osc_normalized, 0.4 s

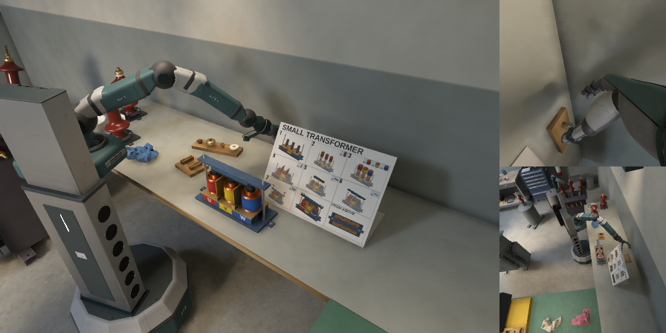R 442 -681 78, -20 -67 -71, 96 -28 0, 88, tips 15 -5 124, 21 98 126, 4 98 125. Base. Camera -732 -925 814, 77 28 -57, 32 -95 -4

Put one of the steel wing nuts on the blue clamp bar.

[-0.083, -0.243, -0.240, 0.002, 0.004, -0.069, -0.84, 0.000, 0.000, 0.000, 0.000, 0.000, 0.000, 0.000, 0.000, 0.000, 0.000, 0.000, 0.000]
